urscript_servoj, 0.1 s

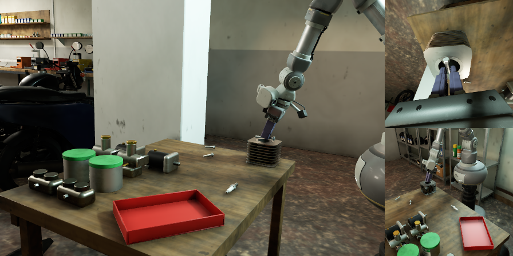R joints -9 33 -11 129 -34 -1 32, 477 -24 109, 34 -9 -94, -2 99 -10, 11. Torso joints 120. Camera 155 1111 356, 48 -86 -20, -87 -49 4
servoj([-0.1517, 0.5700, -0.1873, 2.2459, -0.5888, -0.0145, 0.5589])
rq_move(226)
set_torso([0.120])

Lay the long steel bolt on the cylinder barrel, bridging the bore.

servoj([-0.1649, 0.5842, -0.2027, 2.2458, -0.5850, -0.0307, 0.5598])
rq_move(255)
